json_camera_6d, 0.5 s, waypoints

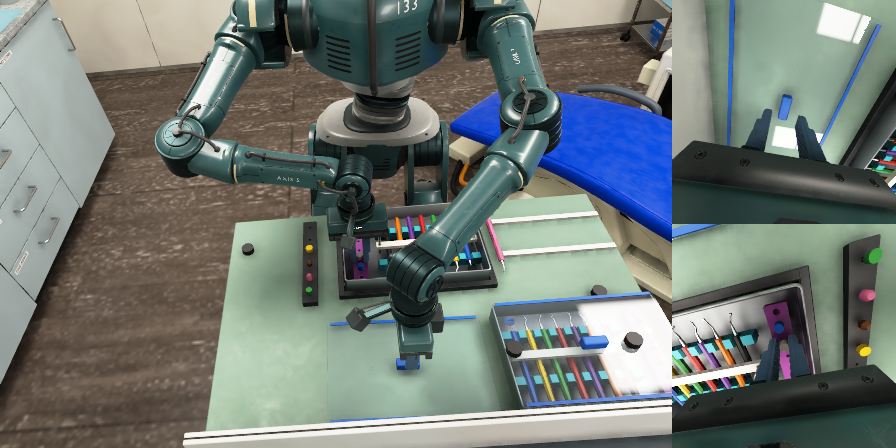R 48 62 990, 8 68 72, -100 8 4, 14. L 122 209 808, 8 68 72, -1 -73 69, 34. Base. Camera 1647, -8 -69 -72
{"right": {"position": [0.048, 0.062, 0.990], "rotation": [0.035, 0.724, -0.689, -0.996, 0.083, 0.036], "gripper": 0.014}, "left": {"position": [0.122, 0.209, 0.808], "rotation": [-0.997, 0.062, 0.047, -0.012, -0.726, 0.688], "gripper": 0.034}, "base": [0.000, 0.000, 0.000]}

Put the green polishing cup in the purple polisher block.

{"right": {"position": [0.048, 0.062, 0.990], "rotation": [0.035, 0.724, -0.689, -0.996, 0.081, 0.035], "gripper": 0.020}, "left": {"position": [0.122, 0.209, 0.808], "rotation": [-0.997, 0.062, 0.047, -0.012, -0.726, 0.688], "gripper": 0.034}, "base": [0.000, 0.000, 0.000]}
